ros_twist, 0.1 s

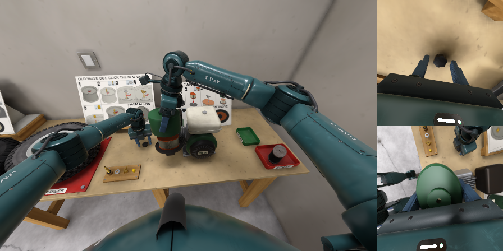R 487 55 286, -1 30 -95, 100 2 -1, 83. L 608 204 27, 1 0 -100, 21 -98 0, 52. Base. Head -5 42. Camera 113 -8 591, 74 -7 -67, -9 -100 0

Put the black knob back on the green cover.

right_twist: {linear: {x: 0.001, y: -0.003, z: -0.136}, angular: {x: 0.00, y: 0.00, z: 0.00}}
right_gripper: {position: 0.072}
left_twist: {linear: {x: 0.002, y: 0.001, z: -0.012}, angular: {x: 0.00, y: 0.00, z: 0.00}}
left_gripper: {position: 0.052}
cmd_vel: {linear: {x: 0.000, y: 0.000}, angular: {z: 0.00}}
head: {pan: 0.00, tilt: 0.00}
